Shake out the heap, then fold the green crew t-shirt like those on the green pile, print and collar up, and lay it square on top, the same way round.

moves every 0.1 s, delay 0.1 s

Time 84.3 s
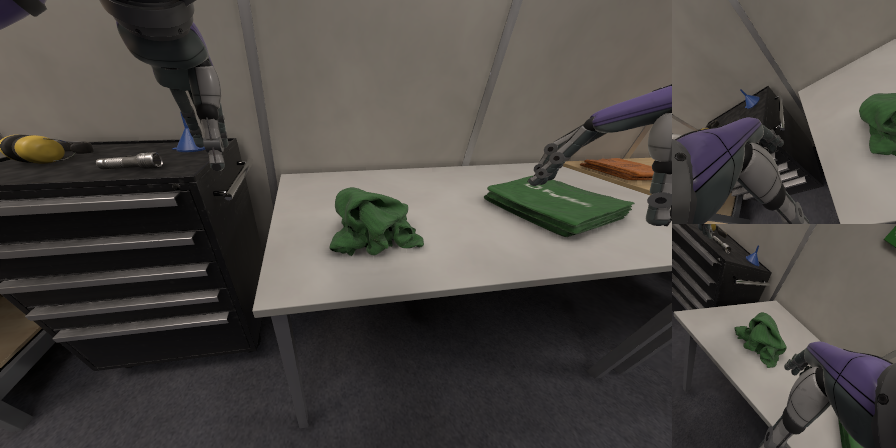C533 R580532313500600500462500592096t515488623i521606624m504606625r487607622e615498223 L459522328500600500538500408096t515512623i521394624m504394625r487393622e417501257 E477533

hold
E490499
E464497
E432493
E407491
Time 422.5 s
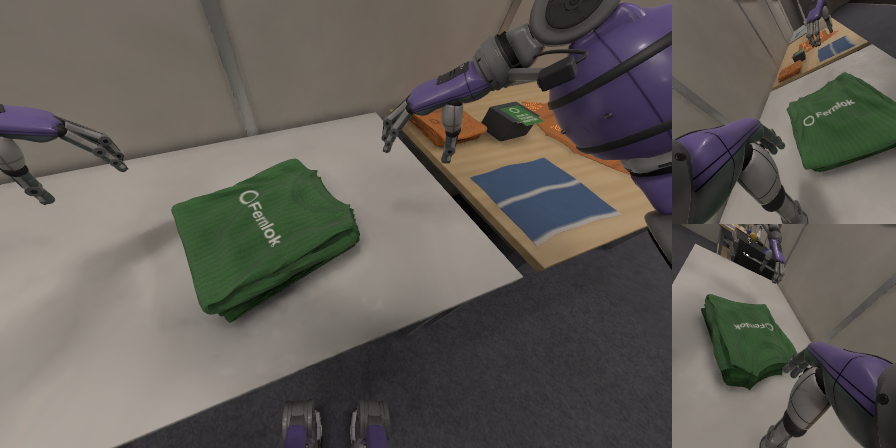C554 R537564335500600500406500535090t515494624i521599626m504599625r488600622e601548277 L397564317501600500433501426089t515506625i521401626m504401625r488400622e374525228 E500554

hold
hold
hold
hold
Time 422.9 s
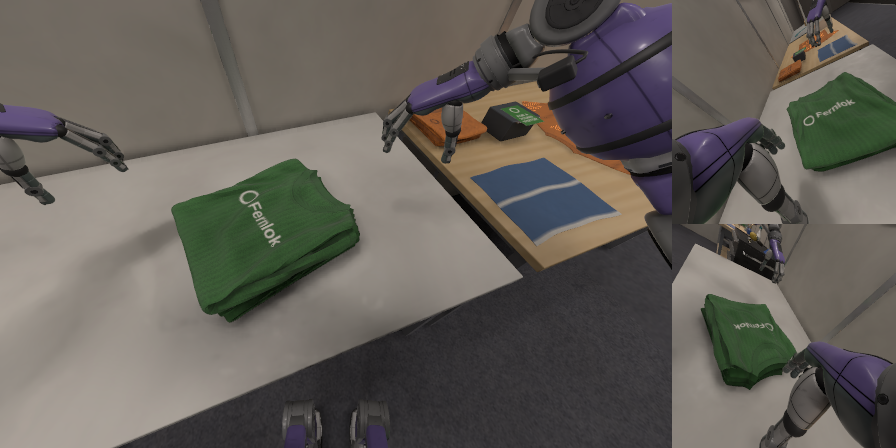C554 R537564335500600500406500535090t515494624i521599626m504599625r488600622e601548277 L397564317500600500433500426089t515506625i521401626m504401625r488400622e374525228 E500554

hold
hold
hold
hold
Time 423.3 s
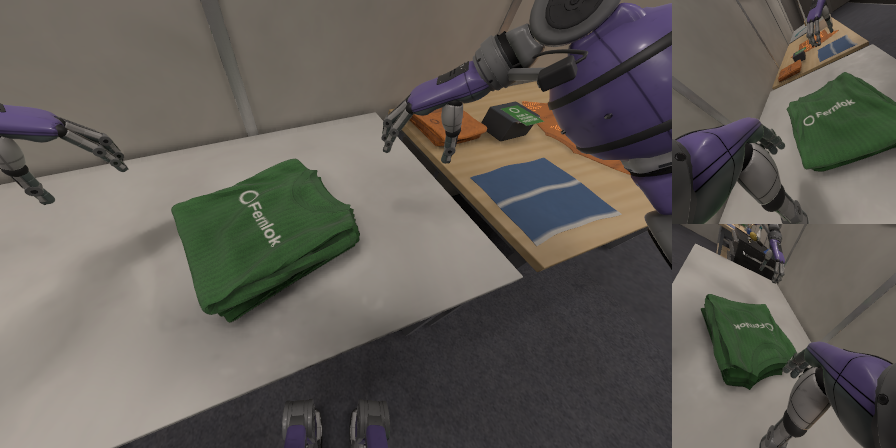C554 R537564335500600500406500535090t515494624i521599626m504599625r488600622e601548277 L397564317500600500433500426089t515506625i521401626m504401625r488400622e374525228 E500554

done
